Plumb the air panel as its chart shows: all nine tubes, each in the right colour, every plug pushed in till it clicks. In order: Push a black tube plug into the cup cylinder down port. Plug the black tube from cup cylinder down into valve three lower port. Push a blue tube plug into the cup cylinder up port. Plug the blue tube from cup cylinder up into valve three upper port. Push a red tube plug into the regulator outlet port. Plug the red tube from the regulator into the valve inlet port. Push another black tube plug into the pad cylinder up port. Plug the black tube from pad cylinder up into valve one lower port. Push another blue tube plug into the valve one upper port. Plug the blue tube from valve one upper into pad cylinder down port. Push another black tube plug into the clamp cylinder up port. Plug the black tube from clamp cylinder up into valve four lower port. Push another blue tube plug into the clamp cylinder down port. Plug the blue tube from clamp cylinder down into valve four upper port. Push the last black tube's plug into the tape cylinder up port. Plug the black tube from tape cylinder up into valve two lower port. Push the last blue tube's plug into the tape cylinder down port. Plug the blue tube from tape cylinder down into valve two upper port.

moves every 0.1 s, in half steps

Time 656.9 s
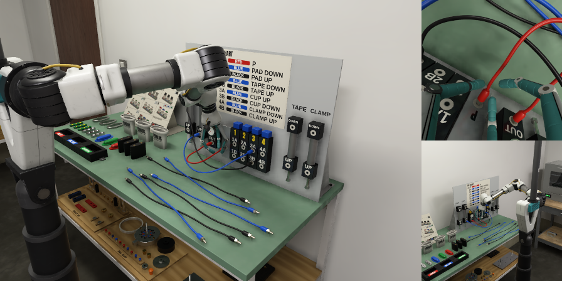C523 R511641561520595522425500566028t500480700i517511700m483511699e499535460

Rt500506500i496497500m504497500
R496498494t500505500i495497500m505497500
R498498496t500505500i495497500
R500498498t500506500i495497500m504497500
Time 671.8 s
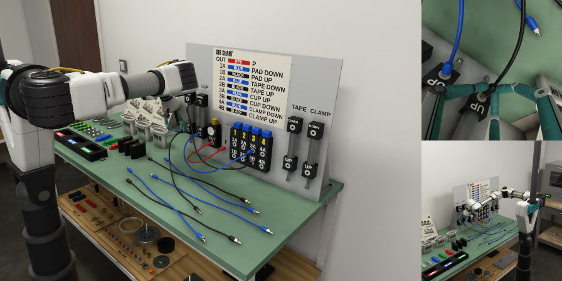C523 R468635603527589537420500559009t500488699i506509698m496508697e477550492

R510498514t500520493i482485491m514485492
Rt500523491i479483489m517484490
Rt500525490i476481487m520482489
Rt500526489i475480486m521482488
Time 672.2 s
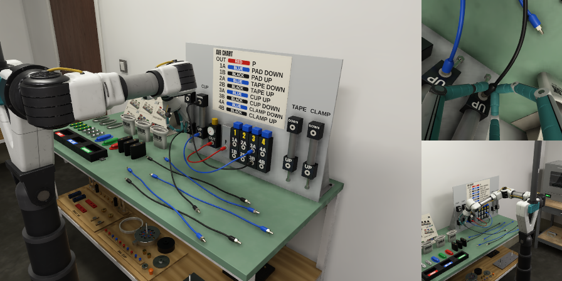C523 R469635604527589536420500559009t500488699i507509698m497508697e477550492

hold
hold
R500498502t500513496i487490494m510490495
R498498500t500499500i500499500m500499500
R496498498i501500500m499500500
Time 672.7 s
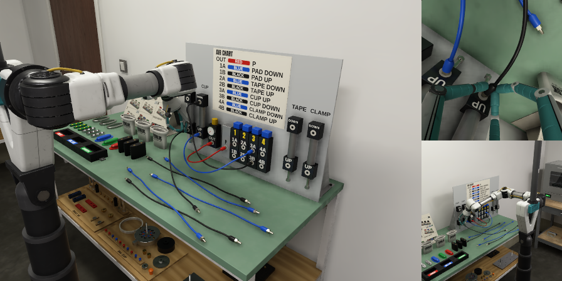C523 R469635604527589537420500559010t500487699i507510698m497508697e477550492

Rt500499500i501501500m498501500
Rt500499500i501501500m498501500
R496498498498502502500t500498500i502501500m498501500
R490498496490506508500t500493500i507501500m491503501
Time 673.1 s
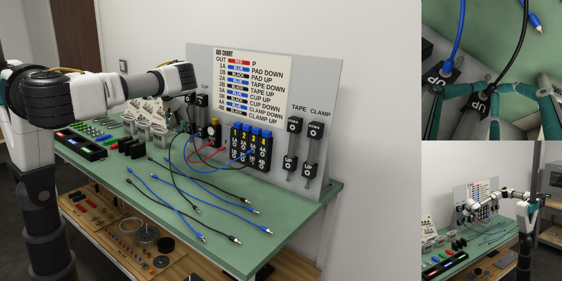C523 R469635604527589536420500560015t500484699i509511698m494510697e477550492

R484498494482512516500t500494500i508500501m489502502
R478498492474514520500m490501502
R478498492472516522500t500503500i500497501m499496501
R480498490478512516500t500504500i497497500
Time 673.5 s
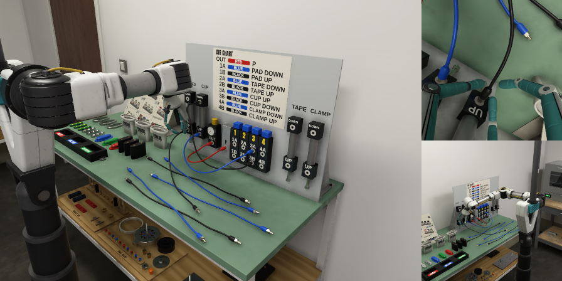C523 R466636602520595524424500565027t500479699i516511699m484511699e472550496

R486500492488506510500t500504500i497497500m503497500
R494500494t500504500i496497500m504498500
R500498496t500504500m504498500
Rt500504500i496498500m504498500
